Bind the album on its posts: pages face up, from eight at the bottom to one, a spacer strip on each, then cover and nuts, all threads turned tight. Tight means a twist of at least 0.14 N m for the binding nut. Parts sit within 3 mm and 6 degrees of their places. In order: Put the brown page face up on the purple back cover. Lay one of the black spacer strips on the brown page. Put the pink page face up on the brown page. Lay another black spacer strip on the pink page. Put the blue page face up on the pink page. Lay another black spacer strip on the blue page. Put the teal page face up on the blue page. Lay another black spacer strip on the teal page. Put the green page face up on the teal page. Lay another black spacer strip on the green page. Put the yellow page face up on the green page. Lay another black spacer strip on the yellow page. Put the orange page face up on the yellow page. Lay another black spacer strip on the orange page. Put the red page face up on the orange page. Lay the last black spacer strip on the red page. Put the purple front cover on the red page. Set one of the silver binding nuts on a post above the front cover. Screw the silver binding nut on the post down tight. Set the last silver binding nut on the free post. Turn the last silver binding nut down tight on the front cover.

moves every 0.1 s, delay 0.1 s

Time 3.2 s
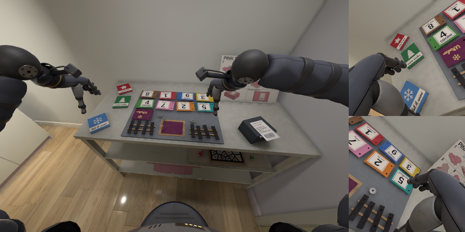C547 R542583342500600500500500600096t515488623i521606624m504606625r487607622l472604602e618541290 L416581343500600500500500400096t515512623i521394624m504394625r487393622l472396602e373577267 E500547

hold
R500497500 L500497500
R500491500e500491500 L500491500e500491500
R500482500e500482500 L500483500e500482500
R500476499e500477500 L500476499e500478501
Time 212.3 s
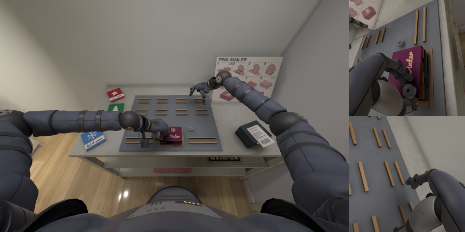C552 R540635387499600501429499571096t515491624i524602626m506602625r490540566l479539559e597586302 L486640320499600499416499446031t515476624i524430626m506430625r490460566l479461559e389575291 E500552

L501499502501447500500t500496500i500506500m500505500
L501500501501446501500t500496500i500505500m500505500
L500500500501448501500t500499500
L501500500500456501500t501496499i500502499m500501499
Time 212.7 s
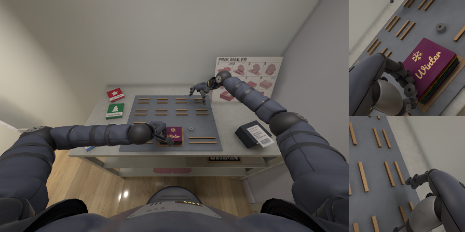C552 R540635387499600501429499571096t515491624i524602626m506602625r490540566l479539559e597586302 L486640320500600499476500403022t515473624i524436626m506436625r490460566l479461559e398592291 E500552

L501500499500467501500t502493498i499503498m500502498r500500497l500500498
Ll501500497
L501500500500502501500t502492498i499505499m500504499r500500497
L500500500500521501500r500500497l501499497e481484500
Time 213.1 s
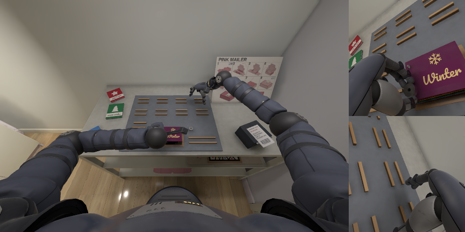C552 R540636387499600501429499571096t515491624i524602626m506602625r490540566l479539559e597586302 L486640320501600500524500403020t514472624i524436625m506436625r490460564l479461558e411602293 E500552

L500500500500537501500
L500500499499547500500r500500497l500500498
L501500499499552500500r500499497l500500498e459465488
L501500499500553499500
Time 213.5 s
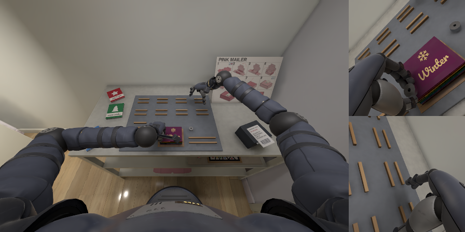C552 R540636387499600501429499571096t515491624i524602626m506602625r490540566l479539559e597586302 L486640320499600500477500403019t516471624i524437626m506437625r490460561l479460555e399593291 E500552

L500500499499551499500
L501500498499547499500t500493499r500499499l500499499e487463504
L501500498499543499500e498452516
L500500499500539499500e508448522
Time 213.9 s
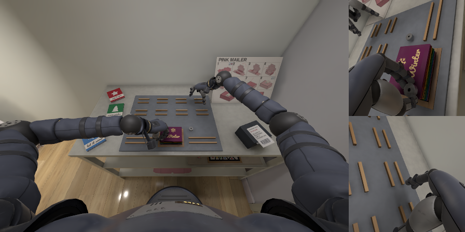C552 R540636387499600501429499571096t515491624i524602626m506602625r490540566l479539559e597586302 L486640320499600500417499444019t516471624i524437626m506437625r490459558l479460553e389578289 E500552

L500500500500535500500e512458520
L500500500500532500500
L500500500500533500500
L500500500499537500500
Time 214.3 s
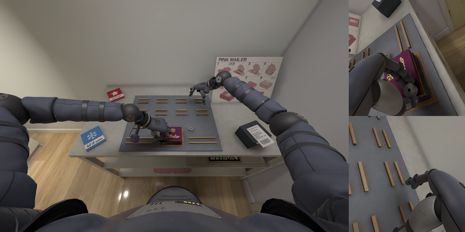C552 R540636387499600501429499571096t515491624i524602626m506602625r490540566l479539559e596586302 L485640320499600500400499493019t516472624i524437626m506437625r490459558l478459552e392562297 E500552

L500500499499541499500
L501500499499546499500e526512517
L501500499500551500500
L501500499500554500500
